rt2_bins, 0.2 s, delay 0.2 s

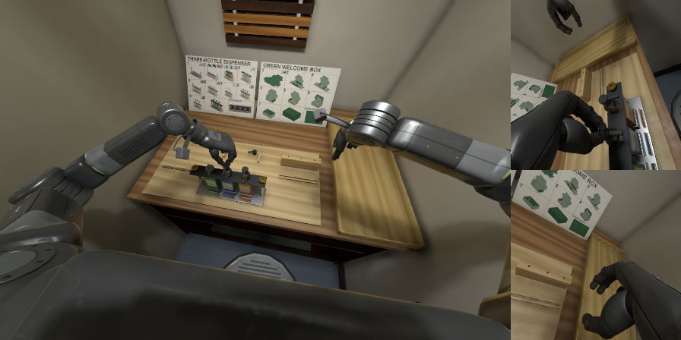R 464 -195 272, 1 0 -100, 95 -31 1, 40, tips 14 19 124, 24 74 125, 6 74 125, -10 40 66, -21 39 59. L 405 167 215, 0 0 -100, -34 94 0, 0, tips 15 -39 125, 24 -51 126, 7 -53 126, -10 -40 66, -21 -39 60. Base. Camera 65 11 690, 56 8 -82, 15 -99 0

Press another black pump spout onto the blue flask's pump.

0 127 128 128 128 128 128 149 128 128 128 128 128 128 128 128 128 128 128 128 128 128 128 127 128 125 128 128 128 255 129 116 123 126 133 126 127 134 125 128 128 126 128 128 126 128 128 128
